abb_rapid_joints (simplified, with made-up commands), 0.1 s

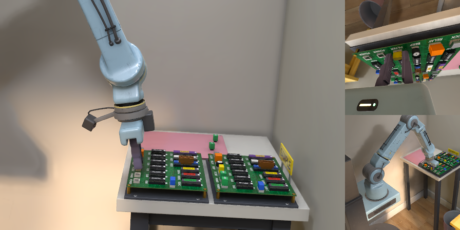R joints 5 44 3 110 -9 18 -4, 585 -21 36, 19 0 -98, -1 100 0, 21. Torso joints 420. Camera 630 -1143 416, 2 97 -24, 100 0 6
MoveAbsJ [4.6,43.8,2.7,109.6,-8.6,17.9,-3.9], v10, fine, tool0;
g_MoveTo 20.6;
Set_torso [420.3];

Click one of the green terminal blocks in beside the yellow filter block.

MoveAbsJ [4.3,42.1,2.8,109.2,-9.1,20.4,-4.4], v80, fine, tool0;
